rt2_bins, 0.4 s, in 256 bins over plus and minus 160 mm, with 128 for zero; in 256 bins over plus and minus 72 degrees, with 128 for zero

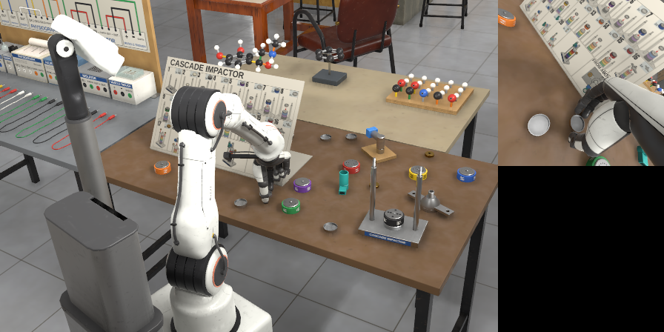R 547 249 21, 0 1 -100, 77 64 0, 45, tips 22 33 176, 34 99 178, 9 99 178, -14 57 94, -30 55 85. Base. Camera -579 -875 1083, 59 62 -52, 69 -72 -7

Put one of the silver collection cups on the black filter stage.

0 128 128 128 128 128 128 223 128 136 128 128 119 128 128 118 128 128 128 128 128 128 128 128 128 128
